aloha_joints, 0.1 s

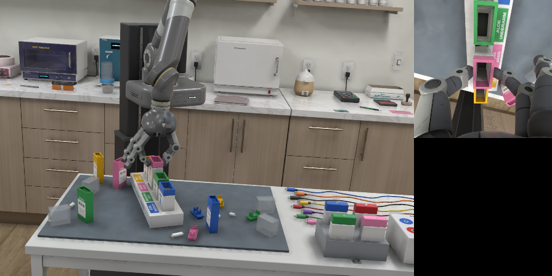R joints 0 31 -29 123 14 36 48, 454 -206 144, -1 -5 -100, -23 -97 5, 30, tips 0 -28 176, 30 100 175, 0 26 178, -30 100 175. Torso joints 891. Base. Camera 1775 -869 697, -80 52 -30, 53 85 6
[0.002, 0.532, -0.514, 2.150, 0.246, 0.629, 0.836, 0.20, 0.000, -0.028, 0.176, 0.030, 0.100, 0.175, 0.000, 0.026, 0.178, -0.030, 0.100, 0.175, 0.891, 0.000, 0.000, 0.000]

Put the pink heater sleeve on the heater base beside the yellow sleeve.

[0.019, 0.535, -0.501, 2.149, 0.258, 0.626, 0.822, 0.10, 0.000, -0.017, 0.173, 0.030, 0.099, 0.175, 0.000, 0.009, 0.172, -0.030, 0.099, 0.175, 0.891, 0.000, 0.000, 0.000]
